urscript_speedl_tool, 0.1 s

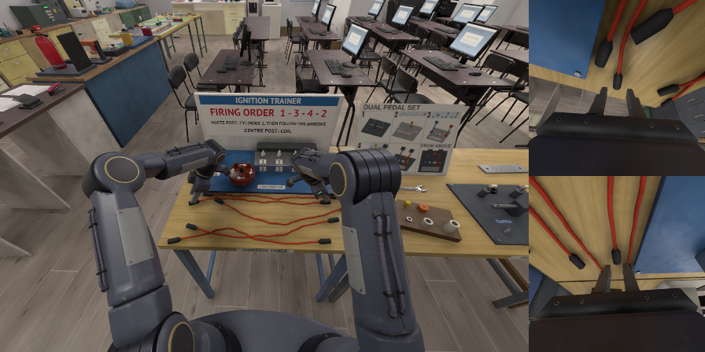R 242 620 506, 52 86 3, -7 0 100, 21. L -282 623 509, -48 86 -16, 32 0 -95, 34. Base. Head 5 45. Camera 1470, 0 71 71, 100 0 0

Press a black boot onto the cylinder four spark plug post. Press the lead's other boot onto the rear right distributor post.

speedl(in_tool([0.027, -0.010, 0.038, 0.00, 0.00, 0.00]), a=5) # right
rq_move(199) # right
speedl(in_tool([0.028, 0.005, 0.042, 0.00, 0.00, 0.00]), a=5) # left
rq_move(175) # left
set_base([0.000, 0.000, 0.00])
set_head([0.00, 0.00])
